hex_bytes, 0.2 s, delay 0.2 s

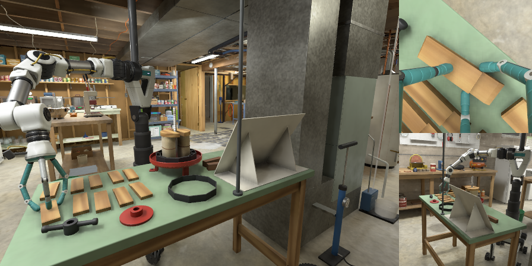R -479 325 566, 22 94 -26, -60 34 72, 47, tips 0 -29 200, 27 15 199, -26 14 200. Base. Camera 342, 0 18 98, 100 1 0

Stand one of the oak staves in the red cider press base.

7F882A78C800800800D988008147FF7EE7F97FF8147ED7FA800800800
